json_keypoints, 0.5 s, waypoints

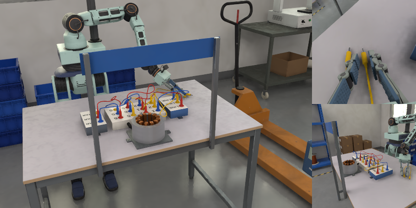R 393 533 822, 59 56 -57, 69 -72 0, 24. Base. Camera 1983 -203 1546, -86 31 -41, 35 94 -3
{"arm": {"points": [322.2, 465.4, 891.0, 378.2, 549.1, 822.0, 408.7, 517.3, 822.2]}, "base": [0.0, 0.0, 0.000]}

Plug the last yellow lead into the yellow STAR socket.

{"arm": {"points": [322.1, 465.3, 888.7, 386.1, 540.7, 820.0, 400.5, 525.7, 820.0]}}
